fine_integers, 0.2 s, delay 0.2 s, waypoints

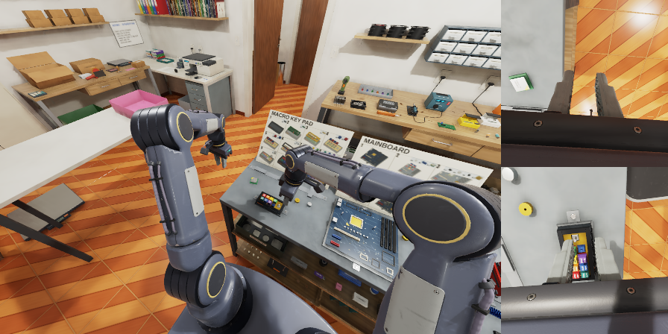R 436 102 133, 0 0 -100, -100 4 0, 24. L 461 448 136, 0 0 -100, 1 100 0, 25. Base. Camera 43 43 695, 60 35 -72, 50 -86 0
43644,10208,13303,-21781,22572,19,2368,46120,44784,13594,192,31407,14,2472,0,0,0

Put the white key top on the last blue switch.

44055,-2005,13331,-22190,22302,69,2368,46115,44854,13559,275,31433,-26,2472,35,-28,0
